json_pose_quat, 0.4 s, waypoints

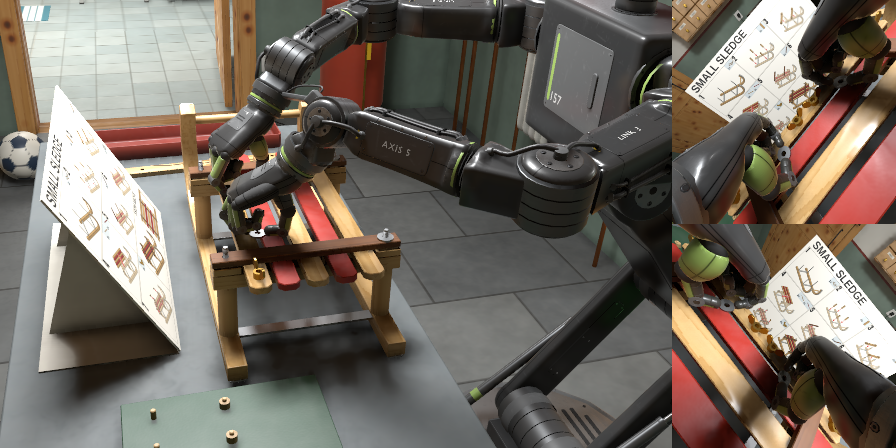R 637 -68 140, 0 -1 -100, 93 36 0, 9, tips 18 30 106, 18 63 107, 7 44 72, -10 40 64, -21 39 58. L 635 80 139, 0 -1 -100, -94 34 0, 9, tips 18 -30 106, 18 -63 107, 6 -44 72, -10 -40 64, -21 -39 57. Base. Camera 796 1018 703, -25 -83 -49, -96 27 4
{"right": {"position": [0.637, -0.068, 0.140], "rotation": [0.003, 0.566, 0.824, -0.004], "gripper": 0.009, "thumb": [0.018, 0.030, 0.106], "index": [0.018, 0.063, 0.107], "middle": [0.007, 0.044, 0.072], "ring": [-0.010, 0.040, 0.064], "little": [-0.021, 0.039, 0.058]}, "left": {"position": [0.635, 0.080, 0.139], "rotation": [0.002, 0.574, -0.819, 0.004], "gripper": 0.009, "thumb": [0.018, -0.030, 0.106], "index": [0.018, -0.063, 0.107], "middle": [0.006, -0.044, 0.072], "ring": [-0.010, -0.040, 0.064], "little": [-0.021, -0.039, 0.057]}, "base": [0.000, 0.000, 0.000]}

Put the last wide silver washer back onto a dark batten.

{"right": {"position": [0.638, -0.069, 0.142], "rotation": [0.002, 0.566, 0.824, -0.005], "gripper": 0.000, "thumb": [0.018, 0.034, 0.104], "index": [0.019, 0.056, 0.105], "middle": [0.007, 0.044, 0.068], "ring": [-0.010, 0.040, 0.060], "little": [-0.021, 0.039, 0.054]}, "left": {"position": [0.635, 0.079, 0.142], "gripper": 0.000, "thumb": [0.017, -0.035, 0.104], "index": [0.019, -0.056, 0.105], "middle": [0.007, -0.044, 0.067], "ring": [-0.010, -0.040, 0.059], "little": [-0.020, -0.040, 0.055]}}
